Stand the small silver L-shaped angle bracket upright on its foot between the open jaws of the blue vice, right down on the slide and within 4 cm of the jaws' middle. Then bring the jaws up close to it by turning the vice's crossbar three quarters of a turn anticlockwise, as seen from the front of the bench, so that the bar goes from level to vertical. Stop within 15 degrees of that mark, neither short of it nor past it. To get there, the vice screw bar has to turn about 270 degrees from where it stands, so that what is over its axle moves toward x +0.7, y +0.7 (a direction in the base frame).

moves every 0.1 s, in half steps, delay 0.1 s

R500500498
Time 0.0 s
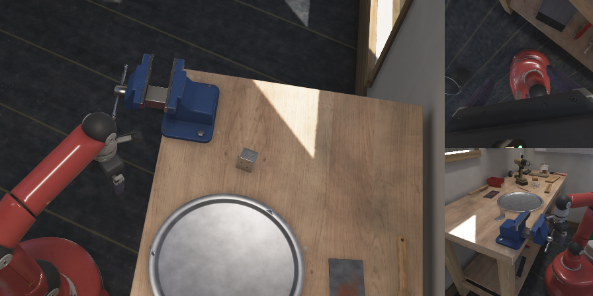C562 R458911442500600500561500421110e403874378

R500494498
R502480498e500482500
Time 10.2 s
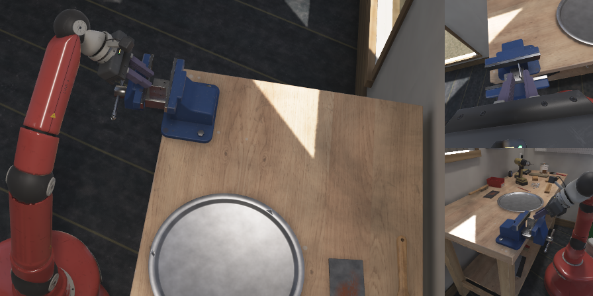C562 R483856479572569491487501401016e422862414

R437514558494500467500
R455542553494502467500
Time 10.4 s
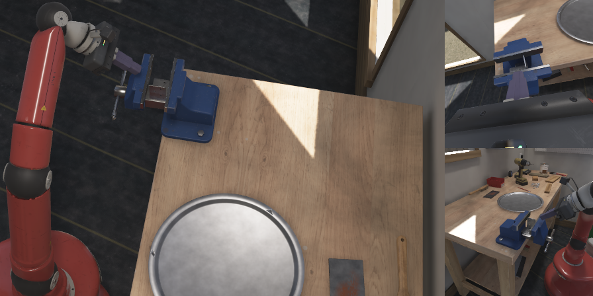C562 R476854485578561490487501401000e420863416

R479570542497502472500
R495576527498500478500
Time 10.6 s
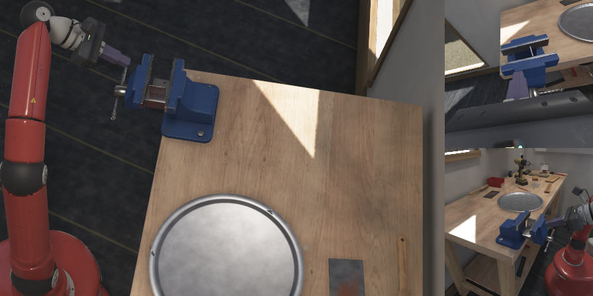C562 R471858491585551488486500401000e418863418

R499566518499500484500
R500546512500500490500
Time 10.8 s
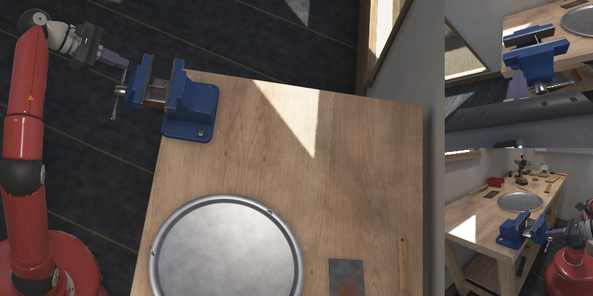C562 R470867495590543488486500401000e417863417

R501528506499500494500
R500510500
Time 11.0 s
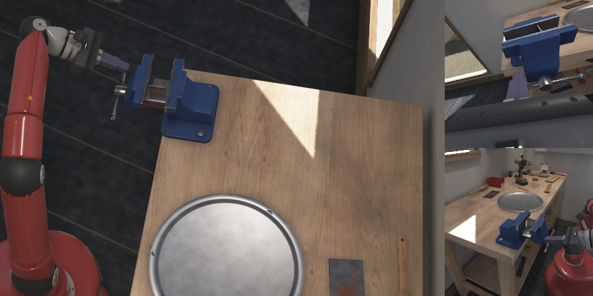C562 R470873497591539487486501401000e417863418

R500502498
hold
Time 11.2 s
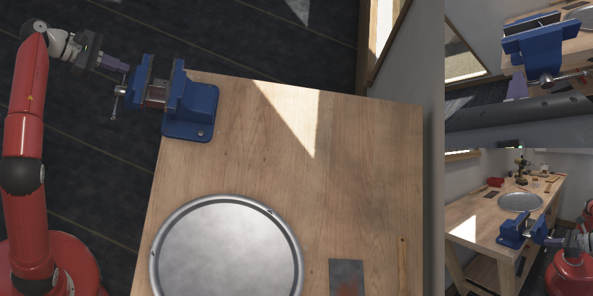C562 R470874497592537487486500401000e417863418

hold
R500512498500498500500
R498526500
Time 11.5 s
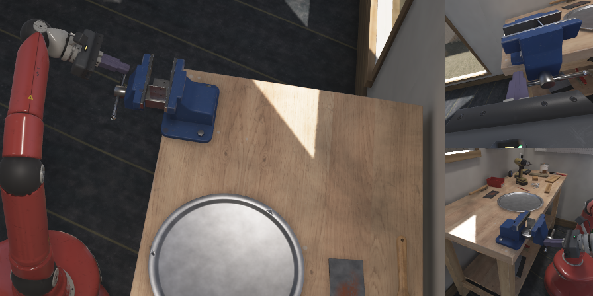C562 R470874497592537487486500401000e417863418

R500540500
R500550498
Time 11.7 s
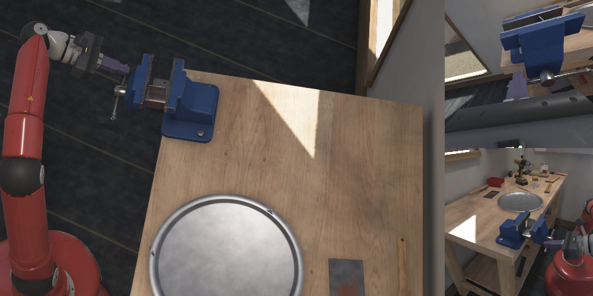C562 R470877497592537488487501401000e417863417

R498556490498500502500
R497554482
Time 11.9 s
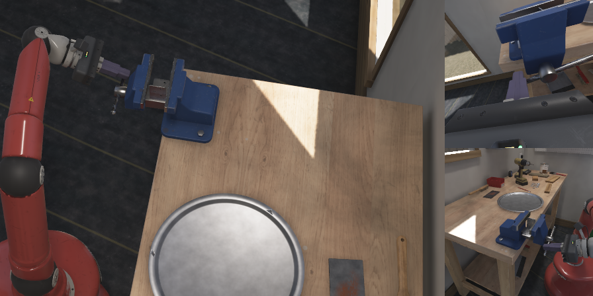C562 R470882497592537488487501401000e417863417

R497546472
R495540462
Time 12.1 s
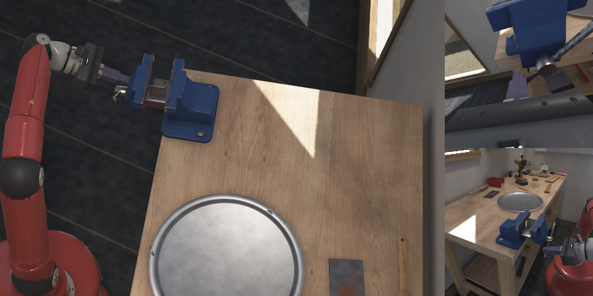C562 R470887495592537488487500401000e416862415

R493530452
R495522448
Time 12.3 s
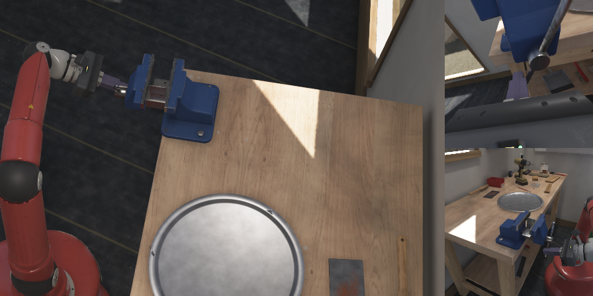C562 R470891492592537488487500401000e416861412

R494510444
R494500442
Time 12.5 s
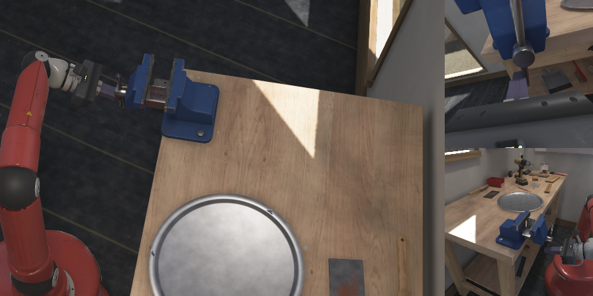C562 R469894487592537488487500401000e415860407

R494488442
R497474448
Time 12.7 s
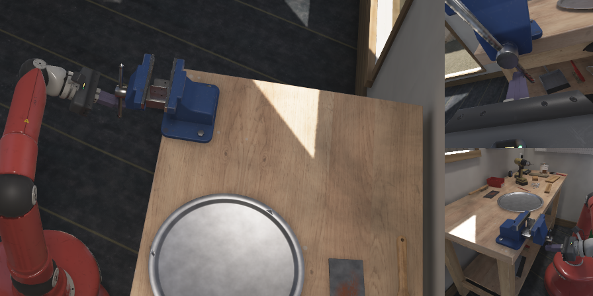C562 R468894482592537488488500401000e414859402

R498464454
R499456460
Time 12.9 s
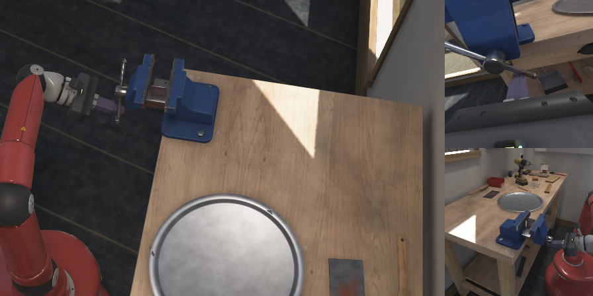C562 R468892477592538489488500401000e414859396

R499450470
R500446480
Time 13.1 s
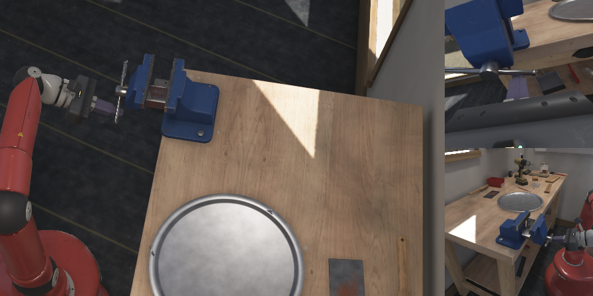C562 R467888473592538488488500401000e413859392

R503444491
R502442502
